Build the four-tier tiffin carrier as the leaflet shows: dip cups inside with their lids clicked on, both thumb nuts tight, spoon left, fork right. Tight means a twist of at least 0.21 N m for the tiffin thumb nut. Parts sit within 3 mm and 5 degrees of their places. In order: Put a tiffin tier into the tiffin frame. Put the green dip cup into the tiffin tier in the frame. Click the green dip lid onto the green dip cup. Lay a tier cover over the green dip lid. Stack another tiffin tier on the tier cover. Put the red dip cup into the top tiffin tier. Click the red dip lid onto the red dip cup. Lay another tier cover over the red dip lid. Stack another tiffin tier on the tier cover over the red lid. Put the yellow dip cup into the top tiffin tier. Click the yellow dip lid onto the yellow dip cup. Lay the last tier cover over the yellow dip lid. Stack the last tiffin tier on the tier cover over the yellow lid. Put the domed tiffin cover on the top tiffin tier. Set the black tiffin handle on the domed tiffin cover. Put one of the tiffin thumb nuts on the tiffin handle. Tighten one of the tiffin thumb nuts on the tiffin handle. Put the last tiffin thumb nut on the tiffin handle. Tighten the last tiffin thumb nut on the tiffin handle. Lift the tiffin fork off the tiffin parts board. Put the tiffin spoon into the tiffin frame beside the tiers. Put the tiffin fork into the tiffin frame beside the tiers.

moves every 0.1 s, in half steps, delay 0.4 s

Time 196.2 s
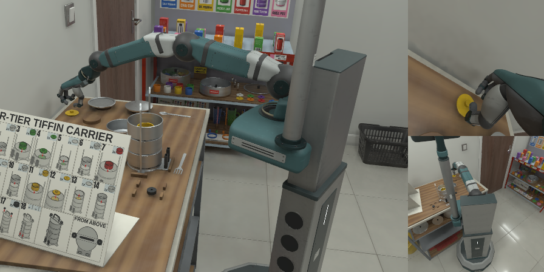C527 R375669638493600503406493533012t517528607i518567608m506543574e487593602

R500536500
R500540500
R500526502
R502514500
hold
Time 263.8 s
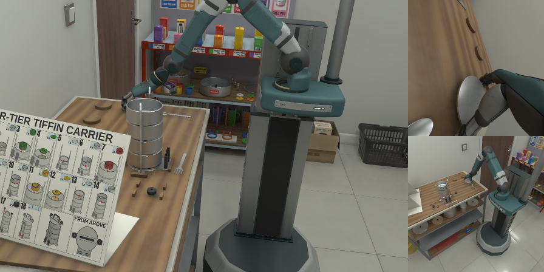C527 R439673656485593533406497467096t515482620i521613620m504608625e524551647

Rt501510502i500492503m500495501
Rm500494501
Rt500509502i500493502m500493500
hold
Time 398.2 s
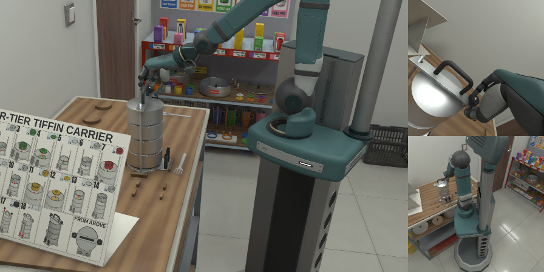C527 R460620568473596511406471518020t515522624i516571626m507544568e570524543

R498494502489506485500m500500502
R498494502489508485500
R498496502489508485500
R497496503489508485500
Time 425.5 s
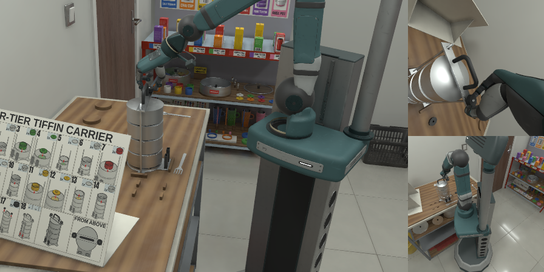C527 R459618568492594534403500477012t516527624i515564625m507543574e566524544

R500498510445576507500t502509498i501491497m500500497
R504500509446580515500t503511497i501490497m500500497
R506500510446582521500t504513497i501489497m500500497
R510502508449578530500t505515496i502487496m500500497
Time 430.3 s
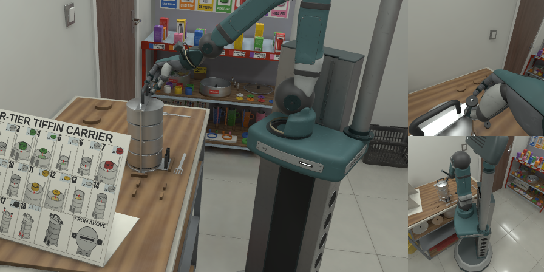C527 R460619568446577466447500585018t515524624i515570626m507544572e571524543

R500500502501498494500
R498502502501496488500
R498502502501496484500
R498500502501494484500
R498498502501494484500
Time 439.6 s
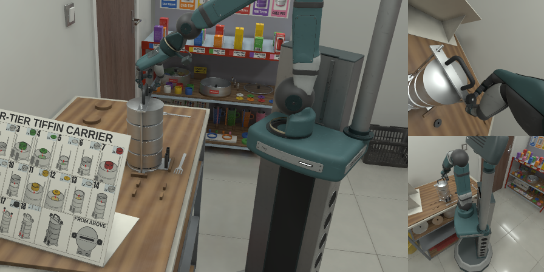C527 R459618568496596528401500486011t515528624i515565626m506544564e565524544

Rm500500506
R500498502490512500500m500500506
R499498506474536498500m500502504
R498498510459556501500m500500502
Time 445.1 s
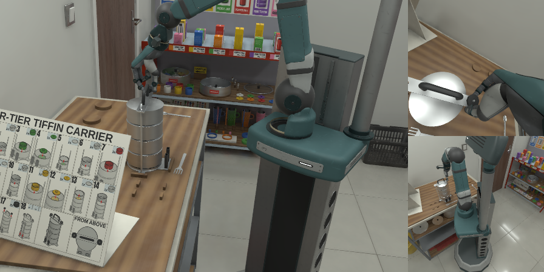C527 R459620568524596483412528538011t513527624i516564624m507543566e551526548

Ri500502501m500500505
R502498500501504506500t502499500i500503501m500500505
R502498500499508512500m499500505
R504496499501508515500m499500502
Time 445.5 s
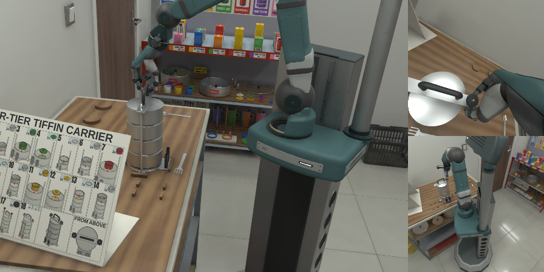C527 R459620569524596483412529538017t513523624i515568624m507543567e551526548

R504496499501508515500m500500502
R502498500501508515500
R502498500501508516500
R502496500501508516500
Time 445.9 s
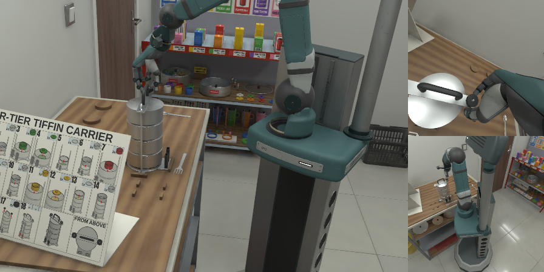C527 R459620569518597482412524541020t515522624i516570625m506543573e553525548

R504498499499508514500i499501500
R504498499499508514500
R504498501499508516500
R504496501501508516500
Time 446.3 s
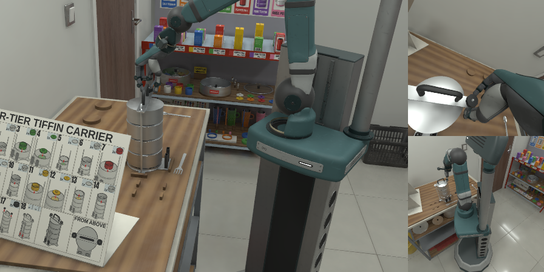C527 R459619568506598482412514546020t515522624i516571625m507543574e558525547

R504498501499506514500
R502500500500504508500
R500500500
hold
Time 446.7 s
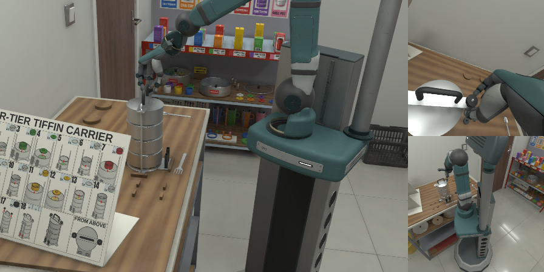C527 R459618568495598482414505551020t515522624i515571625m507543574e563524545

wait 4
R497500495518472492500t500502500i500498500
R495500493536444483500t501507499i501493499m500500498
R494500490548426484500t501503500i501497500m499500500
R496500489554422489500t500508499i501493499m500500498
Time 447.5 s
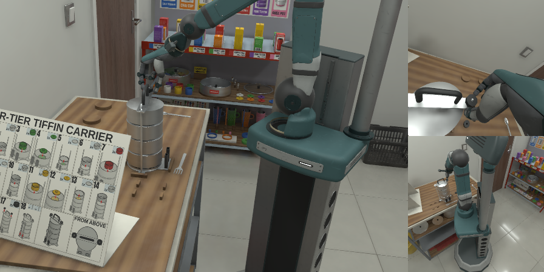C527 R459618568489598482415500553020t515522624i515571625m507543574e565524545

R501500488554424497500t500502501i500498501m500500501
R504500489551432503500t499497501i499498501
R502500492532458503500t499502500i500498500
Rt500510497i501490497m500501498
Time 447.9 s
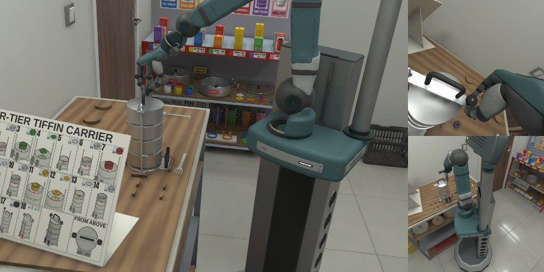C527 R459618568500600502403500523014t516526624i516567625m507543573e563524545

R500502498502498500500t501514496i502487495m500500497
R500500498496504499500t501510497i502490497m500500497
R500498502478526497500t501511497i502489497m500500497
R497498505460552496500t501513496i502487496m500500497
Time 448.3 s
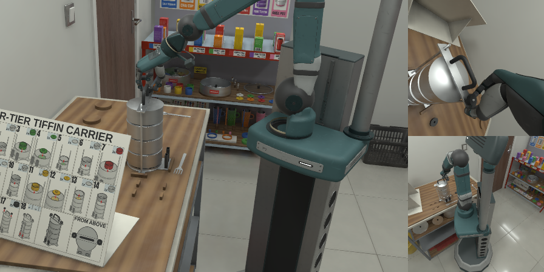C527 R459618568492594534403500477013t515527624i515566626m507543574e566524544

R498498508449570499500t502515496i502485495m500500497
R500498508445578507500t504516495i502484495m500500497
R504500509446582515500t505518495i502483495m500500497
R506500510444584523500t506518495i503483495m500500497
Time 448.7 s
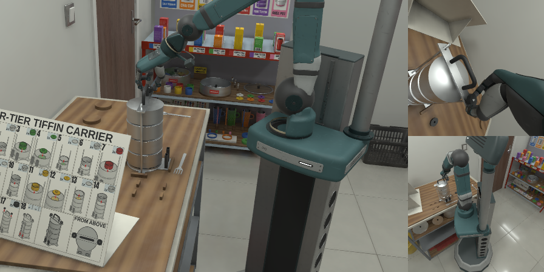C527 R459618568497596526401500488010t514529624i516565625m507544570e564524545

R509502508446580531500
R509504506451572539500t505513496i502487496
R511506504455562546500t501505499i500496499m500500501
R509506504459552547500t500499500i500501500
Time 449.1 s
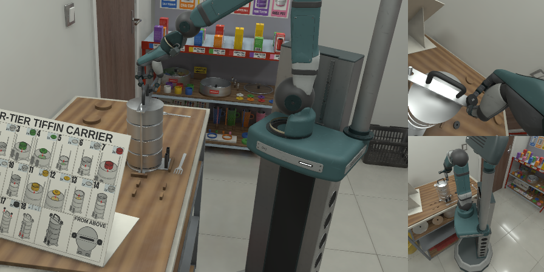C527 R459618568497600493406500535010t512529623i515564625m507544567e564524545

R505504503475532531500t500497500i500503500
R500502502492510510500t501497500i500503500
R494498501514484483500
R490494500529464461500t501499500i500501500
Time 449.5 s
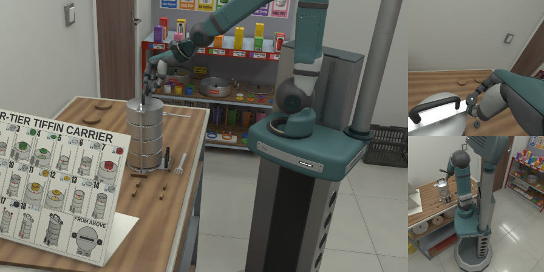C527 R460619568463587469435499576010t513529623i515565625m507544565e569524543

R490494498540446455500
R489494496546436459500
R491496492551426464500m500500501
R492498490553420471500t501499500i500501500m500500504
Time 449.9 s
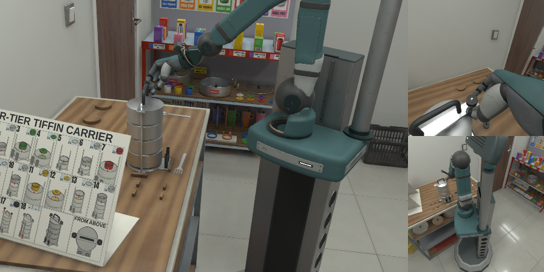C527 R460619568457584468439499579016t512525624i515568625m507544566e569524543

R494500489555418481500m500500506
R498498489554422489500t502503501i500496500m499500507
R503500488554426497500i500496500
R503502488549436502500
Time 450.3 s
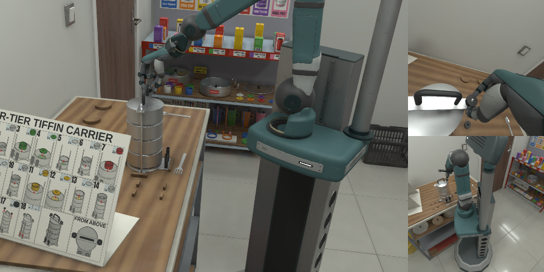C527 R459618568491598484413499549016t513525624i515568625m507544566e565524545

R502502490532460503500t501504500i500501500
R501500494512484501500t500505500
R500500498t501503499i501497499
R498500500496504499500t501509497i501489497m500500498
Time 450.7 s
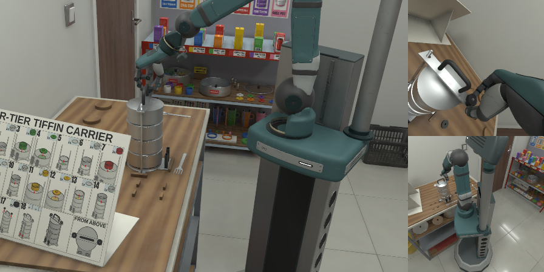C527 R459618568498598522400500495013t514527624i515567625m506543573e564524545

R497500503478528497500t502516495i502482495m500500497
R496498507460552497500t502519494i502481495
R498498510449568501500t503519494m500500497
R500498510445576507500i503483495m500500497
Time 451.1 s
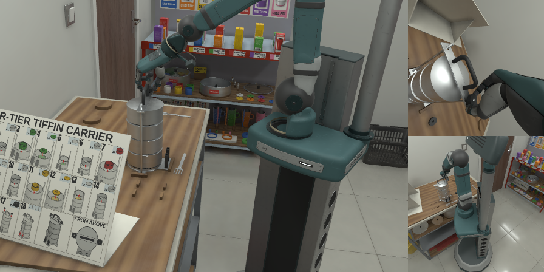C527 R459618568492594535403500476012t515529625i515568625m506543574e566524544

R504500511446580515500m500500497
R506502511446580521500m500500497
R509502508449578530500
R510504508451572539500t503514496i501487496m500500498
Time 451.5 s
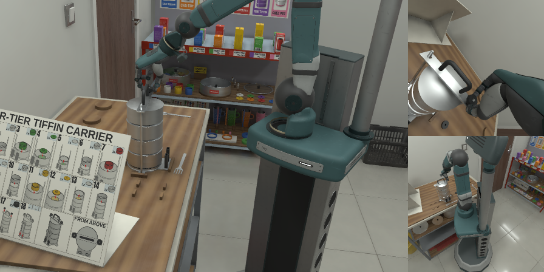C527 R459618568500600507401499514010t514529624i515565625m506543570e563524545

R511506506455562546500t501505499i500496499m500500501
R511506504461550547500t500499500i500501500
R507504504477530532500t500497500i500503500
R502502502494508509500t501496500i501504500
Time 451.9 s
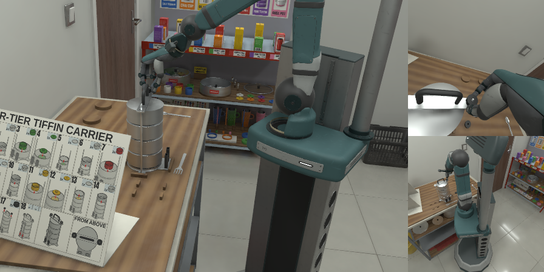C527 R459618568483596477420500560010t513530624i516565625m506543567e566524544

R494500501514484481500i500503500
R490496498531462462500i500501500
R488494497540446455500t501498500m500500503
R491494496546436457500i499500500m500500504
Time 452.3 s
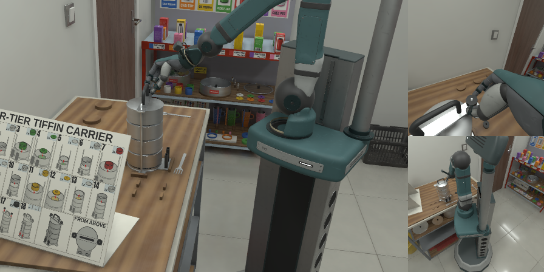C527 R460619568446577466446500584014t512527624i516567625m506543568e571524543

R491496492551426464500t501499500m500500502
R492498490553420472500i499501500m500500502
R494498489553420481500i500501500m500500502
R498498489554420489500t501505500i500495500m500500504
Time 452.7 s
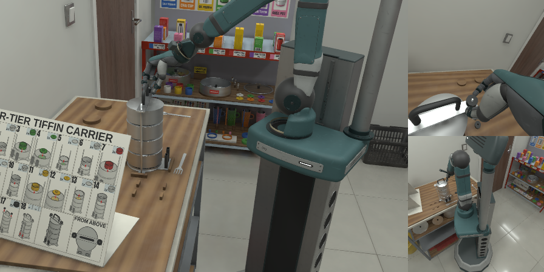C527 R459619568472592472429499570017t514525624i516569625m506543568e568524544

R501502488554426497500i500495500
R503502488549434502500i500495500
R502502490532460503500t500503500i500495500
R501500496512484501500i501495499
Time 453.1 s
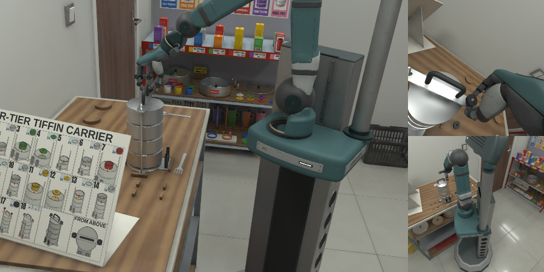C527 R459618568500600502402499522018t514524624i515570625m506543572e563524545

Rt501510498i502489497m500500497
R500500500496504499500t501517495i503482494
R500500502478526497500t501519494i503482494m500500497
R499498506460552497500t501520494i503481494m500500497
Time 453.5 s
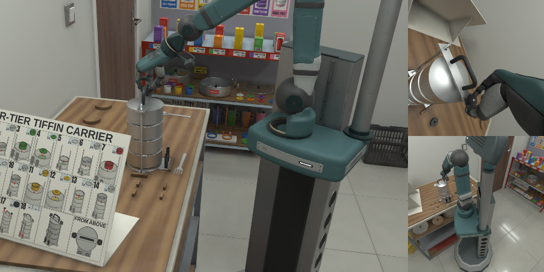C527 R459618568492594534403500477012t515528624i515566626m506543575e566524544

R498498510449570501500t502519494i503480493m500500497
R500498510445576507500m500500497
R504500511446580515500t505519494m500500497
R506502510446580521500
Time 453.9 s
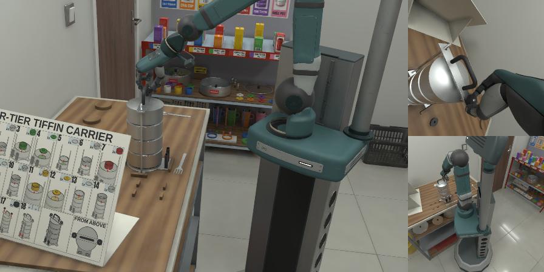C527 R459619568497597526401500488009t514529624i516565625m506543571e564524545

R509502508449578530500t507519494i502482494m500500497
R510504508451572539500t505514496i501486496
R511506504455562546500t501505499i500495499m500500501
R509506504461550547500t499499500i500501500
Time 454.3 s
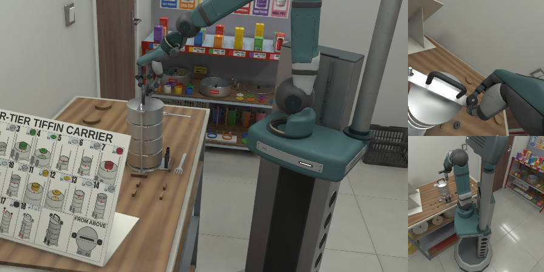C527 R459618568497600493406499535009t512529624i517564625m506543568e564524545

R507504504477530532500t499497500i501503500
R503502503491512512500t500495500i501504500
hold
R500502502500500500500t501497500m500500501
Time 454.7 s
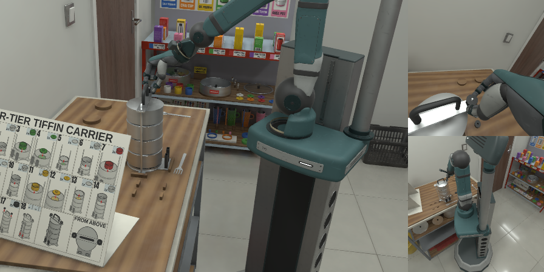C527 R460619568457584467439500580010t512529624i516565626m506543566e570524543

Rt502499500i499501500m500500503
R500500500t503499500m500500505
Rm500500505
Ri499501500m500500502
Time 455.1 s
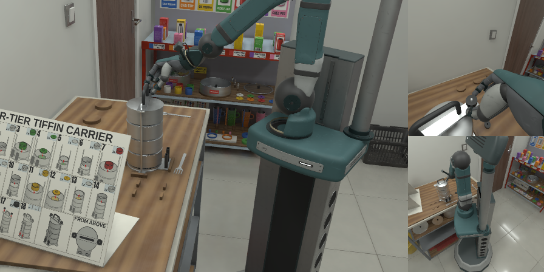C527 R460619568446577466447500585017t512524624i517569626m506543568e570524543

Rm500500502
hold
R498500500503496497500
R497496497517482479500
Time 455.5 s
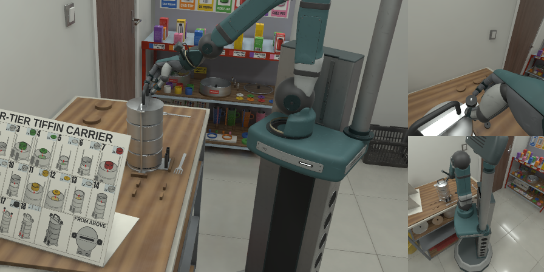C527 R460619569446577466447500585018t514523624i516569626m506543572e570524543

R493494496531462462500
R489492496541446453500
R489494496546436457500
R489496494551426464500
R492496490553420472500
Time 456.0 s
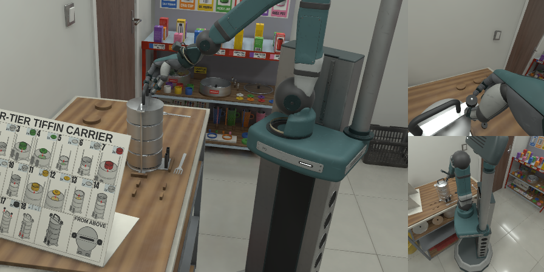C527 R460619568462587469436499577019t515523624i515570626m506543574e570524543

R494498489553418481500
R499500487554420489500t501504501i500494500
R501502488554426497500
R503502488549436502500t500505500i500494499
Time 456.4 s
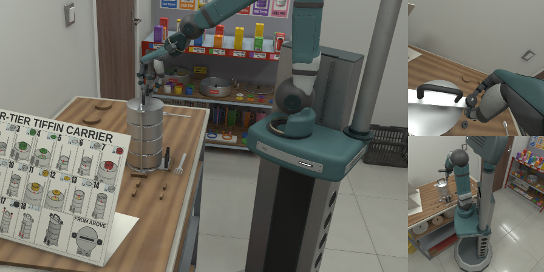C527 R459618568497600493407500536019t515523624i515570626m506543574e564524545

R504500491532460503500t500506500i500498500
Rt500506500
R500500498502498500500t500504499i501493499
R498500500496504499500t500510497i502485496m500500498
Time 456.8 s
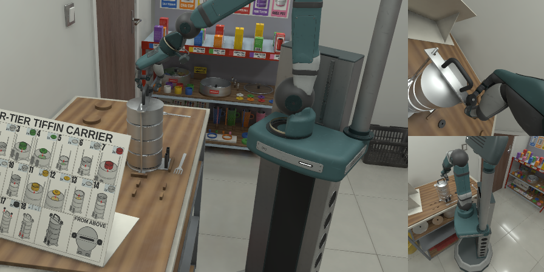C527 R459618568495595529401500484013t515527625i515566626m506543574e565524544

R497500503478526497500t501517494i503478493m500500497
R497498505460552497500t502519493i504479492m500500497
R498498508449568499500t503521493i504478492m500500497
R502498511446576505500t503517495i503482494m500500497
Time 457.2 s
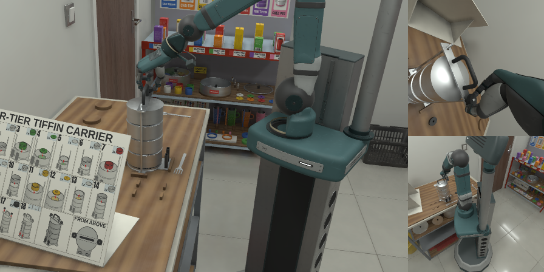C527 R459618568492594534403500477011t515529625i515567626m506543574e566524544

R506500510446580515500t505520494i502481494m500500497
R508500510446582523500i502480493m500500497
R510502508448578532500t506521493m500500497
R511504506451572539500t505515496i503484495
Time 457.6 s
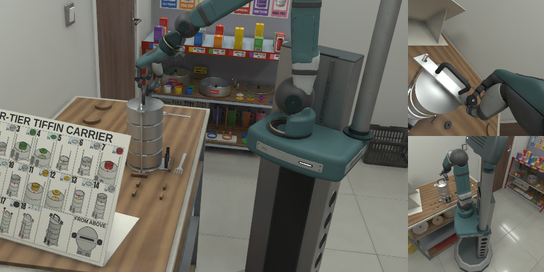C527 R459618568501600502402500521010t513529624i516564625m507543570e563524545

R511506504455562546500t501505499i501495499m500500501
R511506504461550547500t499499500i500501500m500500502
R507504504477530532500t500497500i500503500
R502502502494508509500t500495500i500505500
